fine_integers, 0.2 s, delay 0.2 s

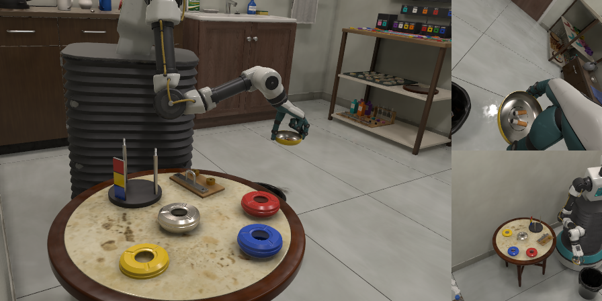R 497 -287 584, 1 0 -100, 99 12 1, 91, tips 16 -6 124, 23 100 125, 6 99 126, -10 43 56, -22 42 51. Base. Camera 8 -1468 1030, 21 90 -38, 98 -20 6
49731,-28695,58406,20728,23477,76,9063,1603,-595,12433,2307,10016,12521,603,9918,12566,-1047,4295,5567,-2213,4198,5050,0,0,0

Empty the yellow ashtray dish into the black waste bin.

47907,-20544,52312,17652,27030,851,7602,1566,1704,12635,2193,8601,12734,645,8861,12635,-1022,4237,5583,-2157,4155,5064,-1,0,0
